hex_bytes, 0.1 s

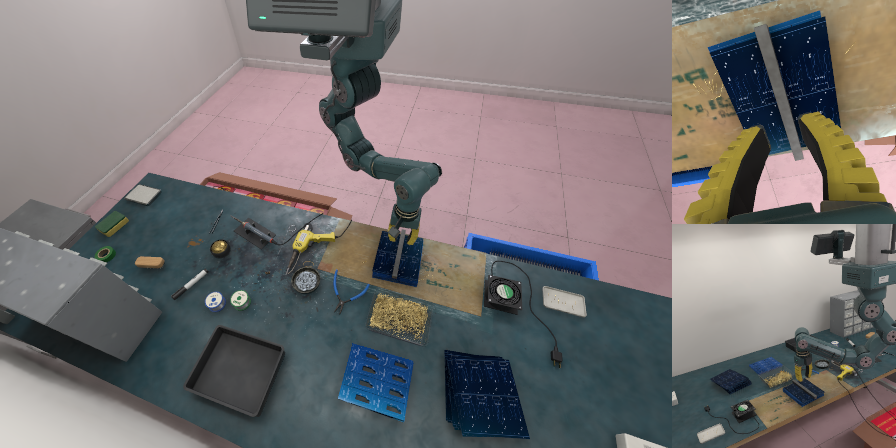R 156 809 570, 0 100 0, -96 0 28, 33. Base. Camera 913, -5 78 62, 100 6 0

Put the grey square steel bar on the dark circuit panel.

7FF8027A6800800800A6F800800800
